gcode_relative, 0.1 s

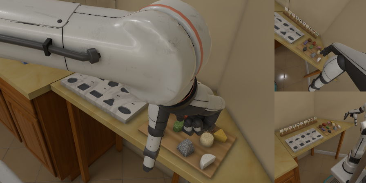R 391 -328 260, 0 0 -100, 100 0 0, 136, tips 21 -16 175, 34 148 177, 9 149 178, -14 57 94, -31 55 85. Base. Camera 90 -442 604, 67 46 -58, 59 -81 4

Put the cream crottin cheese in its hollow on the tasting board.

G91 G1 X0.0 Y-0.3 Z-0.1 A0.1 B0.1 C0.0 S136.3
M100 (base) 10.8 -15.3 0.0
